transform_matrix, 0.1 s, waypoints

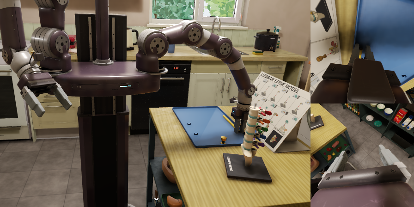R 298 -163 303, 58 53 -62, 74 -65 13, 94. L 6 675 19, 0 0 -100, -5 -100 0, 20. Base. Camera 1101 -47 627, -90 23 -36, 22 97 4
right matrix: 0.337 0.744 0.577 0.298 0.539 -0.655 0.530 -0.163 0.772 0.132 -0.621 0.303; gripper: 0.094
left matrix: 0.999 -0.046 -0.001 0.006 -0.046 -0.999 -0.004 0.675 -0.001 0.004 -1.000 0.019; gripper: 0.020
base: 0.000 0.000 0.000

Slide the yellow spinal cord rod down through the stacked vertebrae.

right matrix: 0.337 0.744 0.577 0.298 0.538 -0.655 0.531 -0.163 0.773 0.131 -0.621 0.303
left matrix: 0.999 -0.047 0.003 0.006 -0.047 -0.999 0.011 0.675 0.002 -0.011 -1.000 0.018; gripper: 0.021
